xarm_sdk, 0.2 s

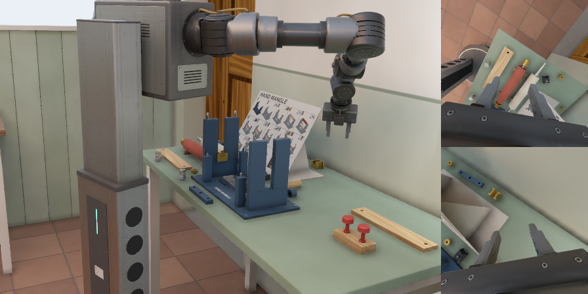R 570 -368 189, 44 24 -87, 47 -88 -1, 53. L 416 330 320, 0 -1 -100, 100 -4 0, 54. Base. Camera -909 -1165 582, 71 65 -27, 68 -73 3
right.set_servo_cartesian([569.6, -367.9, 189.0, -179.6, -30.0, 27.8])
right.set_gripper_position(410)
left.set_servo_cartesian([415.6, 329.6, 320.1, -179.9, 0.3, 87.9])
left.set_gripper_position(415)
base.move(0.0, 0.0, 0.0)

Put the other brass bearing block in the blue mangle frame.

right.set_servo_cartesian([602.9, -343.5, 147.1, -179.7, -41.5, 47.0])
left.set_servo_cartesian([417.0, 331.2, 319.7, -179.9, 0.0, 88.0])
